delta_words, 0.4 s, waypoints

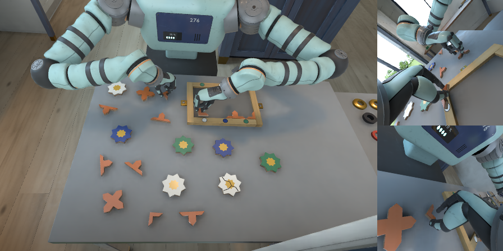R -39 595 542, 0 100 0, 81 0 59, 10, tips 13 23 105, 13 55 105, 5 36 63. L 80 574 456, -18 98 -4, 97 18 14, 0, tips 13 -31 104, 13 -48 105, 5 -38 53. Base. Camera 1482, 6 83 56, 100 -7 0

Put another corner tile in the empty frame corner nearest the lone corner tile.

R right 0 open 1t500500500i500500500m500501499 L left 10 down 11 away 14 cw 6 open 1t501493498i501508498m500500501 B500500500
